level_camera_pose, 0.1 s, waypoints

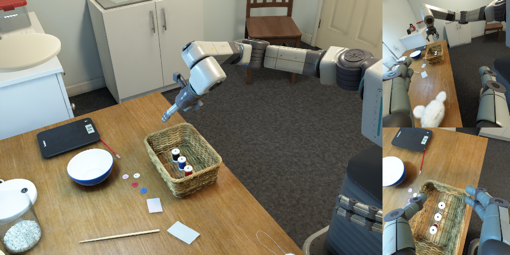R -79 648 920, -46 79 41, 66 0 75, 74, tips 0 -46 146, 12 45 147, -12 45 147. L 326 537 439, -45 26 85, 88 29 38, 126, tips 0 75 145, 12 -74 147, -12 -74 147. Camera 847, -2 61 79, 100 4 0
R480662480454579541566500575074t500500500i500500500m500500500 L581634360455526585588529538126t500500500i500500500m500500500

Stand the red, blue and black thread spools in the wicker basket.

done
